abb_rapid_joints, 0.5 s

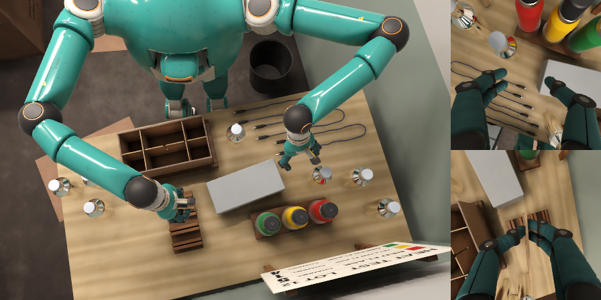R joints 107 41 -78 78 -77 72 -120, 560 5 230, 11 29 -95, 99 -3 11, 0, tips 0 -7 145, 12 7 146, -12 7 147. L joints 89 94 -73 128 -100 82 -3, 424 350 198, 26 19 -94, 50 -87 -4, 62, tips 0 40 145, 12 -39 147, -12 -39 146. Torso joints 463. Base. Camera 613 122 1238, -21 1 -98, 2 100 0
T_ROB_R: MoveAbsJ [107.1,41.0,-78.4,77.9,-77.1,71.6,-119.9], vmax, fine, tool0;
T_ROB_R: g_MoveTo 0.0;
T_ROB_R: Set_thumb [0.0,-6.6,144.7];
T_ROB_R: Set_index [11.5,7.3,146.2];
T_ROB_R: Set_middle [-11.5,7.3,146.8];
T_ROB_L: MoveAbsJ [88.9,93.9,-73.3,128.5,-100.3,81.6,-2.9], vmax, fine, tool0;
T_ROB_L: g_MoveTo 61.7;
T_ROB_L: Set_thumb [0.0,40.1,145.5];
T_ROB_L: Set_index [11.5,-38.7,146.9];
T_ROB_L: Set_middle [-11.5,-38.7,146.5];
Set_torso [462.7];
Set_base [0.0,0.0,0.0];

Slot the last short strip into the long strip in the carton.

T_ROB_R: MoveAbsJ [111.2,51.6,-80.9,104.5,-84.0,69.5,-79.8], vmax, fine, tool0;
T_ROB_R: Set_thumb [0.0,13.3,132.6];
T_ROB_R: Set_index [11.5,-8.9,137.8];
T_ROB_R: Set_middle [-11.5,-11.6,137.3];
T_ROB_L: MoveAbsJ [82.2,104.2,-73.4,115.1,-97.2,72.2,-21.0], vmax, fine, tool0;
T_ROB_L: g_MoveTo 62.1;
T_ROB_L: Set_thumb [0.0,41.0,145.4];
T_ROB_L: Set_index [11.5,-39.0,146.9];
T_ROB_L: Set_middle [-11.5,-39.1,147.2];
